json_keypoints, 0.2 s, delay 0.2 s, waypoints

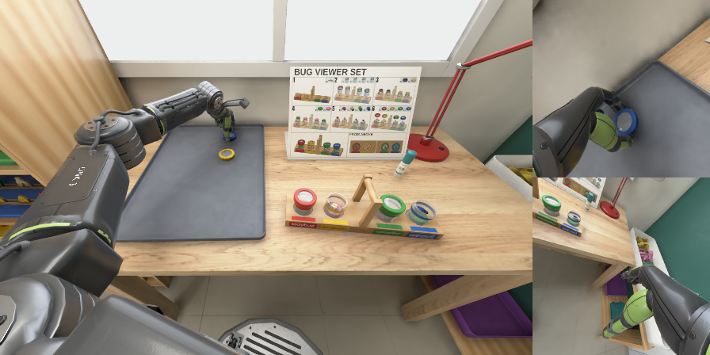R 195 -467 919, 0 0 -100, 99 -14 0, 96, tips 15 -12 123, 21 106 124, 4 106 125, -13 107 122, -28 104 102. L 687 400 762, 1 0 -100, -95 -30 -1, 52, tips 15 -13 124, 24 -79 125, 6 -80 125, -10 -40 66, -21 -39 59. Base. Head 20 45. Camera 97 27 1191, 67 24 -71, 34 -94 0
{"right": {"points": [194.8, -466.9, 1038.8, 137.6, -458.4, 918.7, 252.4, -474.9, 918.9], "thumb": [15.0, -12.1, 123.0], "index": [21.1, 105.7, 124.2], "middle": [4.0, 106.4, 125.3], "ring": [-12.5, 106.7, 121.6], "little": [-28.1, 104.4, 102.2]}, "left": {"points": [686.5, 399.6, 881.8, 653.1, 389.5, 761.5, 721.4, 410.9, 762.1], "thumb": [15.0, -13.0, 124.2], "index": [23.6, -79.3, 125.3], "middle": [6.2, -79.7, 125.1], "ring": [-9.7, -40.1, 65.8], "little": [-21.0, -38.9, 59.4]}, "base": [0.0, 0.0, 0.000], "head": [0.348, 0.783]}

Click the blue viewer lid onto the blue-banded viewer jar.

{"right": {"points": [194.4, -467.7, 1038.5, 137.1, -459.9, 918.4, 252.1, -475.1, 918.5], "thumb": [14.9, -12.0, 123.1], "index": [21.1, 105.6, 124.3], "ring": [-12.6, 106.7, 121.6]}, "left": {"points": [676.2, 375.6, 917.5, 651.2, 368.3, 797.3, 702.7, 384.1, 797.7], "thumb": [18.8, -55.3, 112.2], "index": [21.9, -57.0, 121.2], "middle": [5.2, -58.5, 119.0], "ring": [-9.7, -40.1, 60.5], "little": [-20.2, -39.2, 55.4]}, "base": [0.0, -0.1, 0.001]}
